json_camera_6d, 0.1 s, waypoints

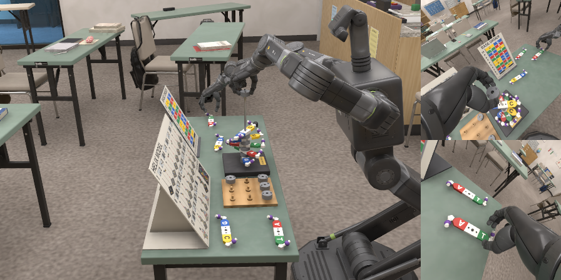R 1 -151 2211, 3 91 41, -100 2 3, 38, tips 15 20 125, 24 73 125, 7 73 125, -10 40 66, -21 40 59. L 126 -178 1635, 12 74 66, 95 10 -29, 27, tips 15 -25 124, 24 -67 126, 6 -67 125, -10 -42 56, -22 -42 51. Base. Camera 821, -3 -91 -41
{"right": {"position": [0.001, -0.151, 2.211], "rotation": [-0.023, 0.409, -0.912, -0.999, 0.021, 0.034], "gripper": 0.038, "thumb": [0.015, 0.020, 0.125], "index": [0.024, 0.073, 0.125], "middle": [0.007, 0.073, 0.125], "ring": [-0.010, 0.040, 0.066], "little": [-0.021, 0.040, 0.059]}, "left": {"position": [0.126, -0.178, 1.635], "rotation": [0.283, -0.660, 0.696, 0.952, 0.102, -0.290], "gripper": 0.027, "thumb": [0.015, -0.025, 0.124], "index": [0.024, -0.067, 0.126], "middle": [0.006, -0.067, 0.125], "ring": [-0.010, -0.042, 0.056], "little": [-0.022, -0.042, 0.051]}, "base": [0.000, 0.000, 0.000]}

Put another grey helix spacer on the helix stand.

{"right": {"position": [0.001, -0.150, 2.211], "rotation": [-0.026, 0.411, -0.911, -0.999, 0.022, 0.039], "gripper": 0.038, "thumb": [0.015, 0.020, 0.124], "index": [0.024, 0.072, 0.125], "middle": [0.007, 0.072, 0.125], "ring": [-0.010, 0.039, 0.065], "little": [-0.021, 0.039, 0.059]}, "left": {"position": [0.126, -0.172, 1.638], "rotation": [0.283, -0.660, 0.696, 0.952, 0.102, -0.290], "gripper": 0.013, "thumb": [0.017, -0.046, 0.118], "index": [0.022, -0.056, 0.123], "middle": [0.006, -0.056, 0.121], "ring": [-0.009, -0.041, 0.057], "little": [-0.021, -0.042, 0.051]}, "base": [0.000, 0.000, 0.000]}
